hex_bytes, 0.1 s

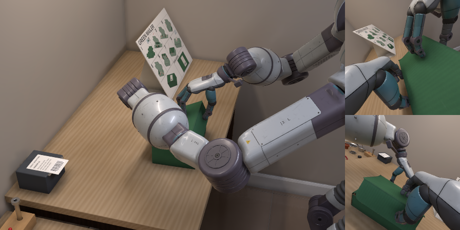R 88 895 1395, -18 98 -6, -98 -17 13, 58, tips 21 18 153, 30 95 155, 6 97 154. L -53 965 1388, 14 99 -2, -16 1 -99, 60, tips 21 -18 154, 29 -98 155, 6 -98 155. Base. Camera 1028, 0 54 84, 100 -1 0

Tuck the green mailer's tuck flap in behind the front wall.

7F882781A8008008008427F57B380D80083580C80381D8068008008008008008007E6800800800800800800800800800800800800
